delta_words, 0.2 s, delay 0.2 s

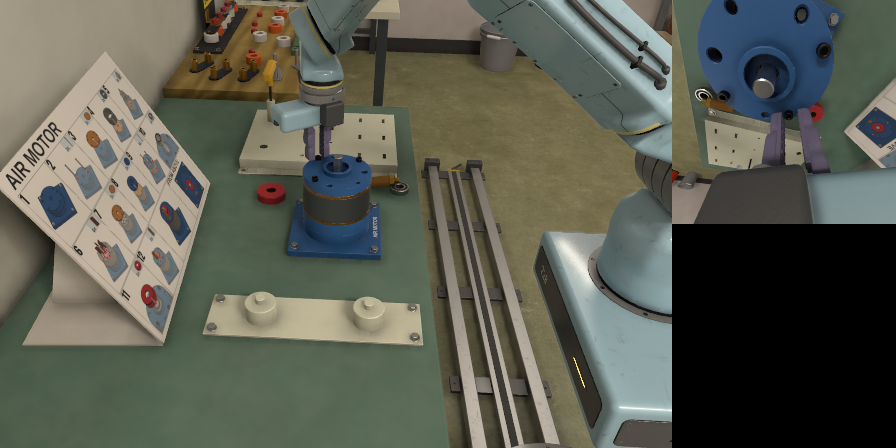R -15 458 853, 0 100 0, -86 0 -51, 15. Base. Camera 574, 1 58 81, 100 -2 0

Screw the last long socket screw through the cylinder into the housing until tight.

R right 1 up 21 away 31 ccw 28 open 7 B500500500
